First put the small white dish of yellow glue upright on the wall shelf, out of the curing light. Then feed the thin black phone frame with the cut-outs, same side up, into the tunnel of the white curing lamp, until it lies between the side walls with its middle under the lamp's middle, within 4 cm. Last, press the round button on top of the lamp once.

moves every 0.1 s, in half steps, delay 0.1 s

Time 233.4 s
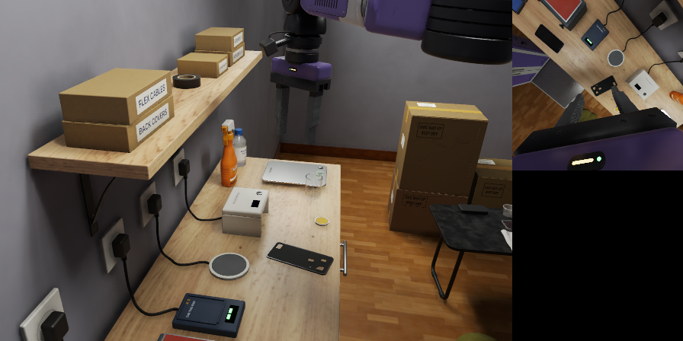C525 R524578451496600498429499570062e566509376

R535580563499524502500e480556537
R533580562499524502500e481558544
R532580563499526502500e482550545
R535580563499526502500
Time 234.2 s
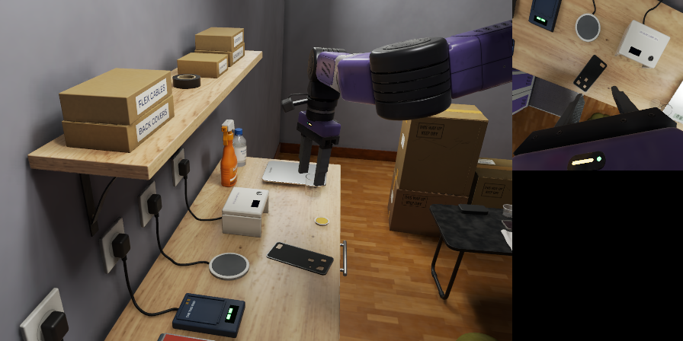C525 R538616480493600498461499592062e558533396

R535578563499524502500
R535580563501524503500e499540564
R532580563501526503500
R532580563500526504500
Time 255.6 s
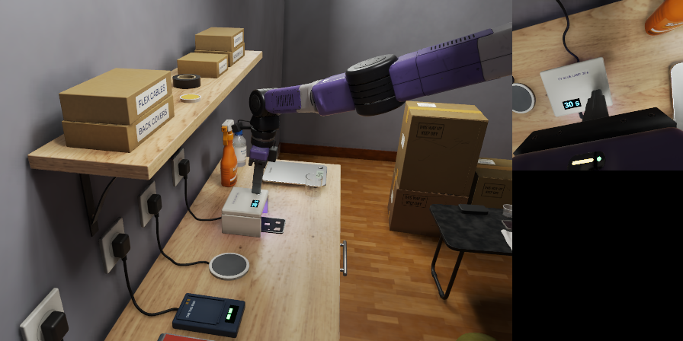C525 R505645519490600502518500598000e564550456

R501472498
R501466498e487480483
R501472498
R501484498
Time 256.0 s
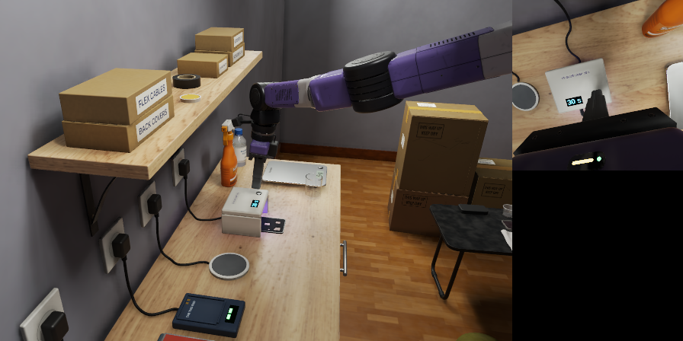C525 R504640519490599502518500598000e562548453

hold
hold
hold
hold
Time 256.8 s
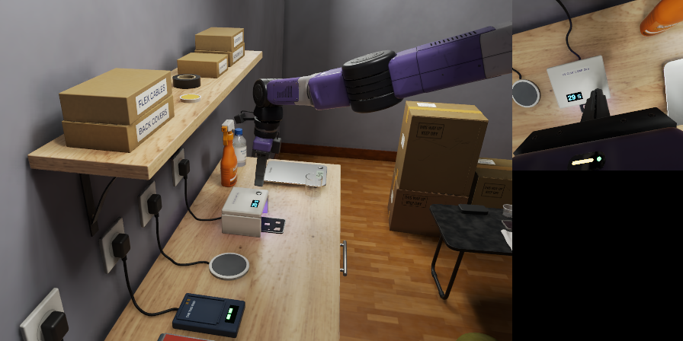C525 R508638518490599502518500598012e560547450

R572468484500500500540e484490437
R580464482500500500540
R575466484500500500540
R563472488501500498529
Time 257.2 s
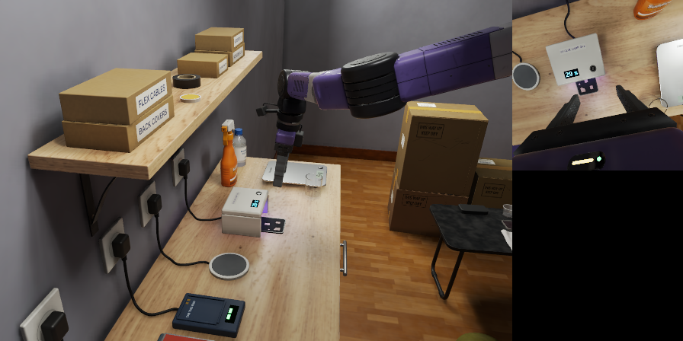C525 R523631515489599502518500598091e557545436

R545480491499500497500
R527488493
R514494496
hold
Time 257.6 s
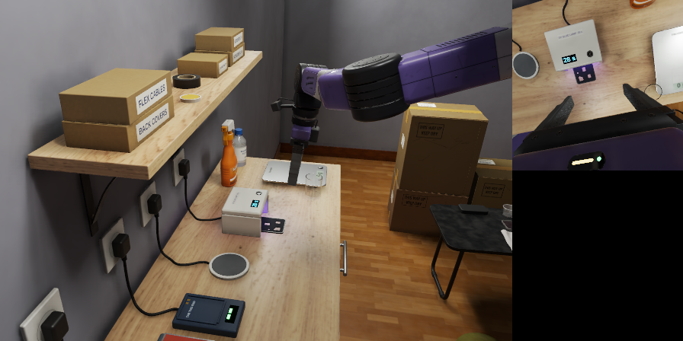C525 R531628514490599502518500598110e556544430

hold
hold
hold
hold
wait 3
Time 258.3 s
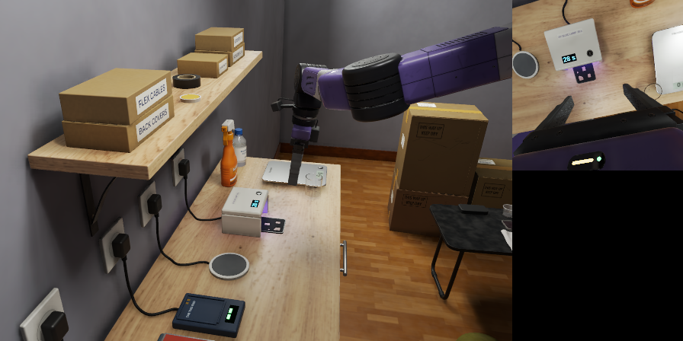C525 R532628514490599502518500598110e556544431

hold
hold
hold
hold
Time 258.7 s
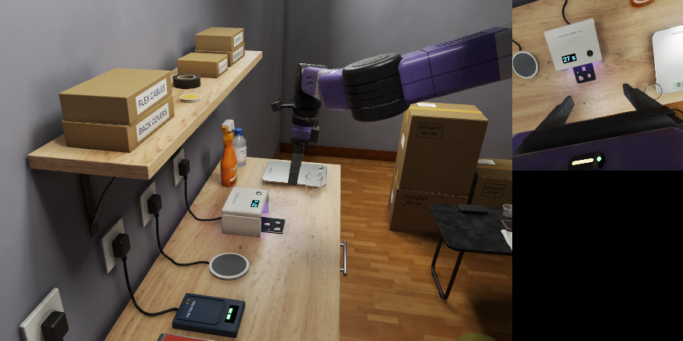C525 R531628514490599502518500598110e556545431

hold
hold
hold
hold
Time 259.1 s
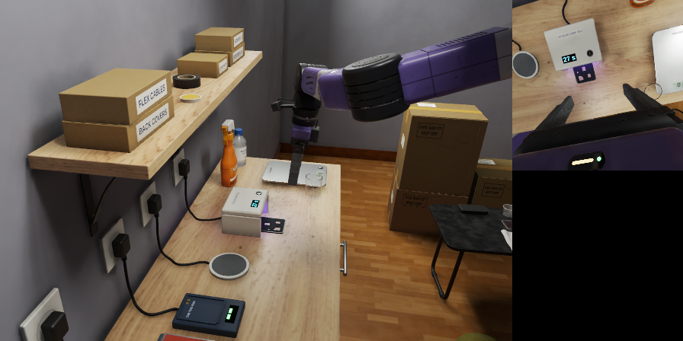C525 R531628514490599502518500598110e556544431

done
